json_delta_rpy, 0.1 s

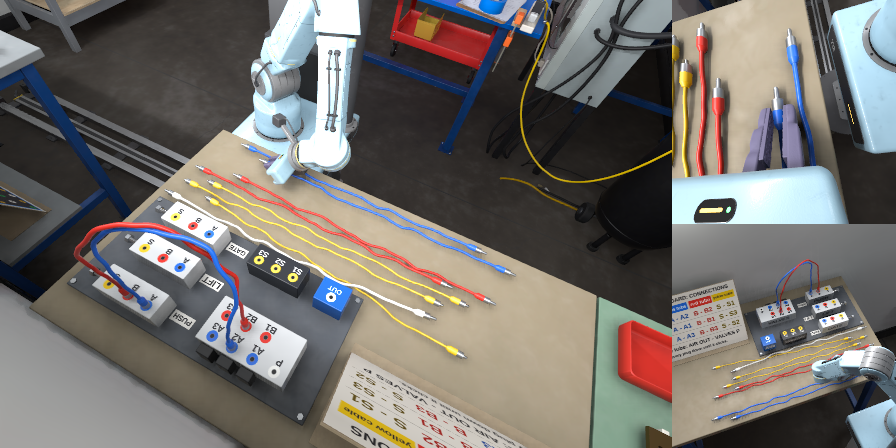R 313 140 17, -1 -79 -61, -100 1 0, 12. Camera 833 500 665, -54 -17 -82, -43 90 9

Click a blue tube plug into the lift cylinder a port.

{"arm": {"position": {"x": 1.5, "y": 1.3, "z": 9.6}, "rotation": {"roll": 1.4, "pitch": -0.5, "yaw": -0.8}, "grip": 0.10}}
